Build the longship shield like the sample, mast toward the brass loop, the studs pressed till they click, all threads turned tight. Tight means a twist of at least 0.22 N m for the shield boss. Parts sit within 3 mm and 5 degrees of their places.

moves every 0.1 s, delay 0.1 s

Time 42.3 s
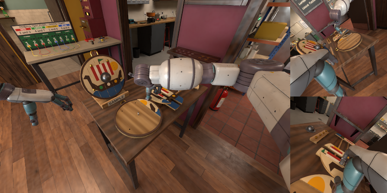C541 R512620381501600500571499570030t524524635i524592636m509556579e601551340 L393600331500600500423500436119t521514652i530370654m506370654e347505215 E477541

R457500460499500501500e458470517
R457499461e452464516
R457500460e448462514
R457499460e443460511
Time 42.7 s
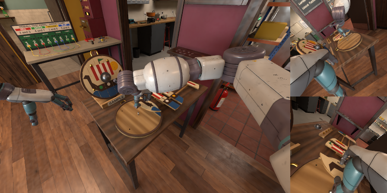C541 R495620365500600501571499570030t524524635i524592636m509556579e583537346 L393599331500600500423500436119t521514652i530370654m506370654e347505215 E477541

R458500461499501500500e444471508
R458500461e443477505
R461505462e444486502
R467510469e456497501
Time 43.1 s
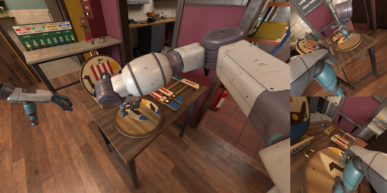C541 R478620348500600500572499569030t524524635i524592636m509556579e560527348 L393600331500600500423500436119t521514652i530370654m506370654e348505215 E477541

R477518479e468510500
R489522490
R497519498
R501512500
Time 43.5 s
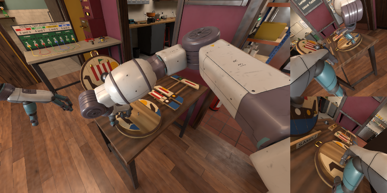C541 R470628341501600500572500569030t524524635i524592636m509556579e551533349 L393600331500600501423500436119t521514652i530370654m506370654e348505215 E477541

hold
hold
R500500499
hold
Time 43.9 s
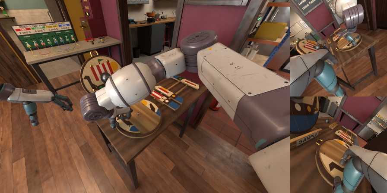C541 R470630341500600500572500569030t524524635i524592636m509556579e551533349 L393600331500600500423500436119t521514652i530370654m506370654e347505215 E477541

hold
R501502500501500501500
R502505499502500502500
R502508499
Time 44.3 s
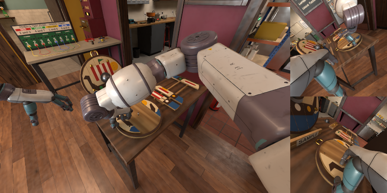C541 R470631341499600501572500569030t524524635i524592636m509556579e551534349 L393600331500600500423500436119t521514652i530370654m506370654e347505215 E477541

R501508500
R499506500
R498503498
R498501498
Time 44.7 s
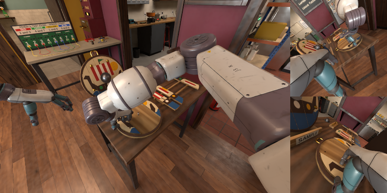C541 R470633341499600501572500569030t524524635i524592636m509556579e551536349 L393600331500600500423500436119t521514652i530370654m506370654e347505215 E477541

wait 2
Rt501515496i502487496
Rt500507498i501494498
Rt500500501i500500501
R500499500t500499501i500501501
R500497500t500499502i500501502
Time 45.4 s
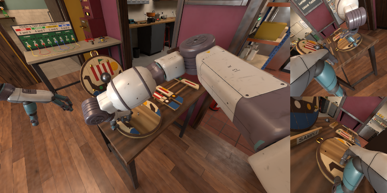C541 R470633340499600501572500569030t524524636i524592636m509556579e551536349 L393600331500600500423500436119t521514652i530370654m506370654e347505215 E477541

R500488500t500499501m500500501e501491500
R501476500t500499500i499501501m500499506e505483500
R509470509m500498509e517480500
R522473522i500501500m500498509e531481499
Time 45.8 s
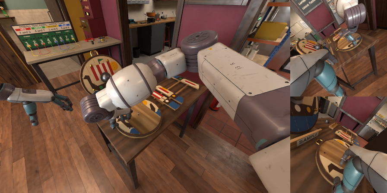C541 R470626340498600501572500570031t524523637i524593638m509555582e554530349 L393600331500600500423500436119t521514652i530370654m506370654e348505215 E477541

R534484533t500499500i500501500m500500507e542485498
R540493539m500500505e548491497
R542500541e546494495
R542500542
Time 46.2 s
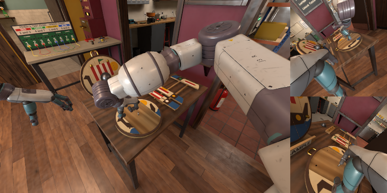C541 R484620354498600501572500569032t524522636i524594638m509554591e572525347 L393599331500600500423500436119t521514652i530370654m506370654e347505214 E477541

R540497543m500500501
R543503540500500499500e542498491
R542501541e539497490
R541499542e537496489
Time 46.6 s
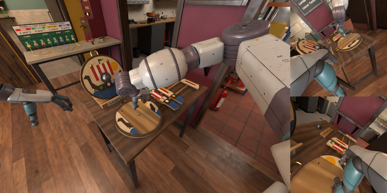C541 R501621371499600501572500570032t524522637i524594638m509554593e589524344 L393600331500600501423501436119t521514652i530370654m506370654e347505215 E477541

R542501541500500499500e535500489
R542499542e531501489
R542501541e529501489
R542499542e526499489
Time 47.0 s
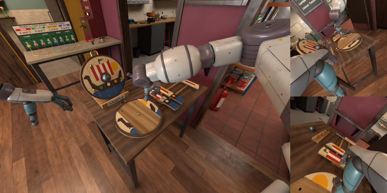C541 R516621386500600500572500570032t524522637i524594638m509554593e600524340 L393600331500600500423500436119t521514652i530370654m506370654e347505215 E477541

R541499541
R542500540
R542500541e519503491
R542500541500499499500e514501493
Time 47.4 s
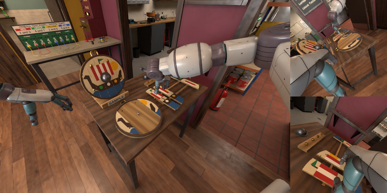C541 R535620406500600500572500570032t524522637i524594638m509554593e612525335 L393600331500600501423500436119t521514652i530370654m506370654e347505215 E477541

R541500541e513502493
R541501541e510505495
R541499542e508504496
R542500541e504503498
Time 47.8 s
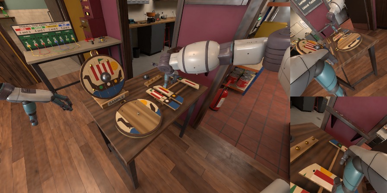C541 R552620423500600499571501570032t524522637i524594638m509554593e616526333 L393599331500600501423500436119t521514652i530370654m506370654e347505215 E477541

R541500541e502503499
R540499542e499505501
R541503540e496507503
R540500541501500499500
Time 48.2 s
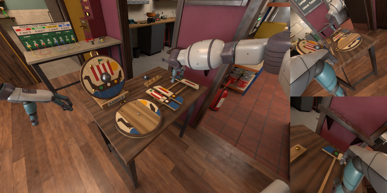C541 R570621440500600499571501570032t524522637i524594638m509554593e615528334 L393600331500600500423500436119t521514652i530370654m506370654e347505215 E477541

R538502540
R535508537
R525516526
R511521513e491510504
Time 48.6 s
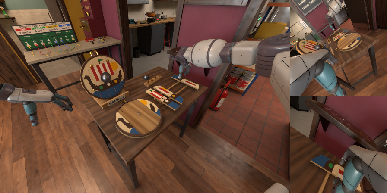C541 R585623456501600498571501570032t524522637i524594638m509554593e610534337 L393600331500600501423500436119t521514652i530370654m506370654e347505215 E477541

R502518503
hold
hold
hold
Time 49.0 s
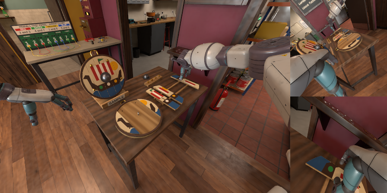C541 R587628457501600499571500570032t524522637i524594638m509554593e609535337 L393600331500600500423500436119t521514652i530370654m506370654e347505215 E477541

R499506500
R499511501
R499513501
R500510501
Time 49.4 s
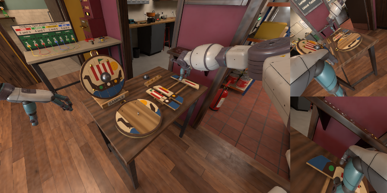C541 R587630457501600500571500570032t524522637i524594638m509554593e609536338 L393600331500600500423500436119t521514652i530370654m506370654e347505215 E477541

R500508500
R500505499
R500502500
hold
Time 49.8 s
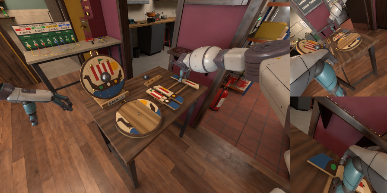C541 R586633458501600500571500570032t524522637i524594638m509554593e608538338 L393600331500600500423500436119t521514652i530370654m506370654e347505215 E477541

R500500500499500501500
hold
R501500500500500500500
hold
